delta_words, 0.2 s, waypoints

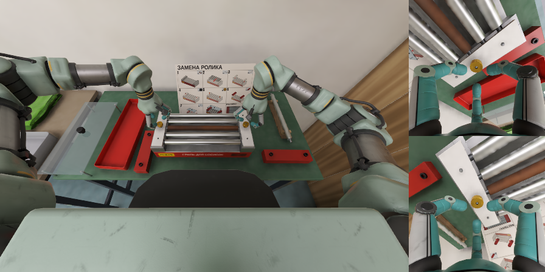R 199 489 395, 0 100 0, -54 0 84, 40, tips 0 -28 133, 24 14 132, -24 14 132. L -214 491 396, 0 100 0, -15 0 -99, 39, tips 0 27 133, 24 -14 132, -24 -14 132. Base. Head 0 57. Camera 658, 0 84 54, 100 0 0

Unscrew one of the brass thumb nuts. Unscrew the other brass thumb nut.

R down 1 near 1 tipaway 0 open 1t500501499i500500500m500500500 L right 0 open 1t500500500i500500500m500500500 B500500500 E500500
